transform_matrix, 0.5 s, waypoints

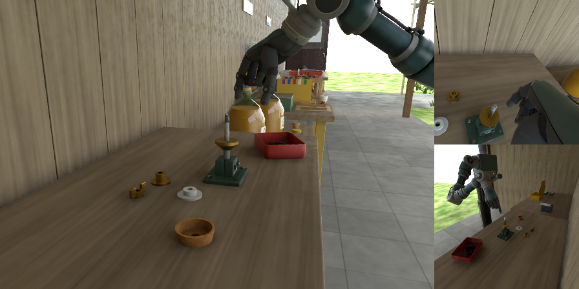R 540 -220 185, 15 25 -95, 87 -48 1, 47, tips 14 5 125, 15 89 126, 7 44 75, -10 40 66, -22 39 60. Camera 275 410 269, 46 -85 -26, -88 -48 1
matrix: 0.460 0.875 0.154 0.540 0.837 -0.485 0.255 -0.220 0.297 0.012 -0.955 0.185; gripper: 0.047; thumb: 0.014 0.005 0.125; index: 0.015 0.089 0.126; middle: 0.007 0.044 0.075; ring: -0.010 0.040 0.066; little: -0.022 0.039 0.060

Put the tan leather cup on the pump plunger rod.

matrix: 0.479 0.864 0.157 0.526 0.824 -0.504 0.259 -0.082 0.303 0.006 -0.953 0.150; thumb: 0.015 0.004 0.125; index: 0.015 0.089 0.125; little: -0.021 0.039 0.060
